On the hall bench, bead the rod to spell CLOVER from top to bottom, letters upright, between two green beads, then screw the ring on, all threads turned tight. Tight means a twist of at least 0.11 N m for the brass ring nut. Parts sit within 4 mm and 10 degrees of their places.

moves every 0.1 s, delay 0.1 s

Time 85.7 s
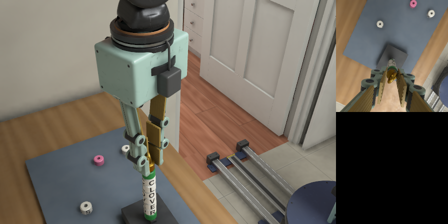C537 R494614369500600500577500564024e584468414

R500501500500541500500
R500501500500541501500
R500501500500541500500
R500501500500541500500
R500501500500541500500
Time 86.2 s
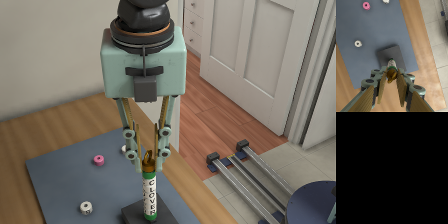C537 R494614369500600500600500492024e584468414

R500501500500541500500
R500501500500541500500
R500501500500541500500
R500501500500536500500
R500501500500521500500
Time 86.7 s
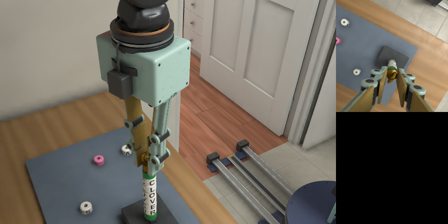C537 R494614369500600500567500426024e584468415

hold
hold
R500501500500499500518
hold
hold
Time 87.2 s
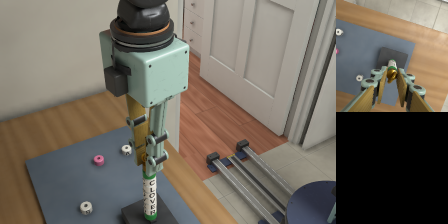C537 R495614369500600500563500422027e584468415

hold
hold
R499500500500488500500
R500500500500471500500
R500500500500461500500
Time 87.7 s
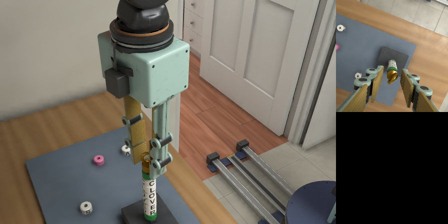C537 R494614369500600500577500437042e584468415

R500500500500459501500
R500500500500459501500
R500500500500459500500
R500500500500459500500
R500501500500460500500
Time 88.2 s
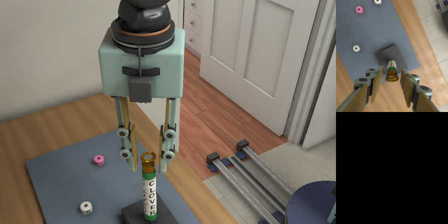C537 R494614369500600500600500510042e584468415

R501500500500460500500
R500500500501459500500
R500500500501459500500
R500500500500459500500
R500500500500460500500
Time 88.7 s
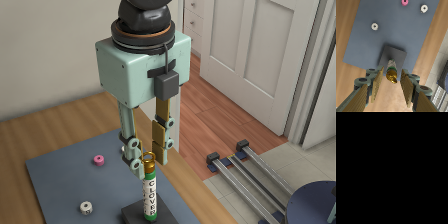C537 R495614369500600500570500571042e584468414

R500500500500460500500
R500500500500459500500
R500500500500459500500
R500500500500460500500
R500500500500460500500
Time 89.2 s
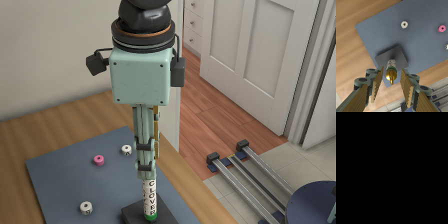C537 R495614369500600500500500600042e584468414

R500500500500459500500
R500500500500459500500
R500500500500459500500
R500500500501459500500
R500500500501460500500
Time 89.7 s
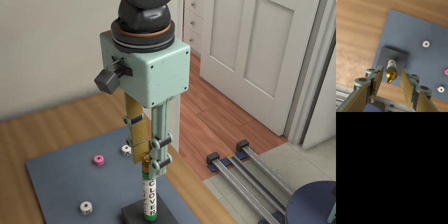C537 R494614369500600500430500571042e584468415

R500500499500460500500
R500500500500459500500
R500500500500459500500
R500500500500459500500
R500500500500459500500
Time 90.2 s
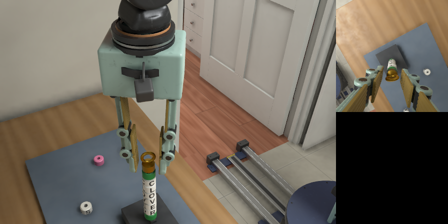C537 R495614369500600500400500502042e584468414

R500500500500460500500
R500500500500460500500
R500500500500459500500
R500500500500459500500
R500500500500459500500
